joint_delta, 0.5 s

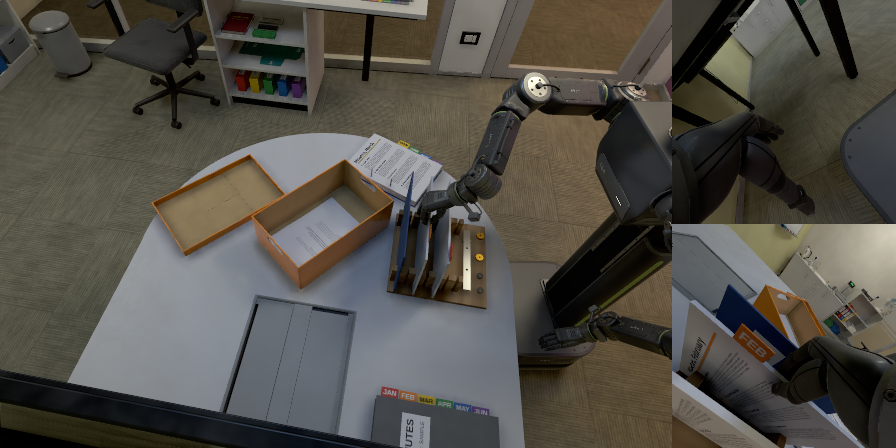R joints 102 -1 -112 68 71 -69 88, 618 63 964, 0 -1 -100, 98 -18 0, 0, tips 13 33 105, 19 45 105, 4 46 105, -11 46 103, -23 45 92. L joints -26 43 -61 83 -68 -42 124, 107 245 501, 0 0 -100, -100 0 0, 81, tips 13 10 103, 18 -89 104, 3 -90 105, -11 -90 102, -24 -88 86. Torso joints 698. Base. Camera 895 736 1914, -1 -57 -82, -100 0 1

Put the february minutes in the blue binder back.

R600617522626551465473499t504532482i497484493m501491496r501495498l500498499 L500500500500500499499500 B500500500
